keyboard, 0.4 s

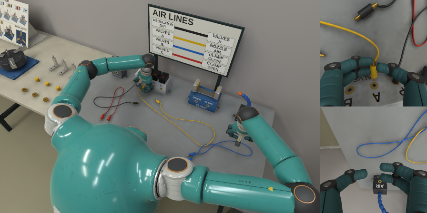R 379 813 511, 25 94 23, -87 11 48, 22, tips 0 -20 129, 12 19 131, -12 19 131. L -88 912 901, -17 98 10, -85 -20 49, 5, tips 0 13 128, 12 -9 129, -12 -11 130. Base. Camera 943, 1 76 64, 100 -2 0

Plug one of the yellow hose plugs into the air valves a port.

R> x1 L> d6 w13 i1 l1 x5
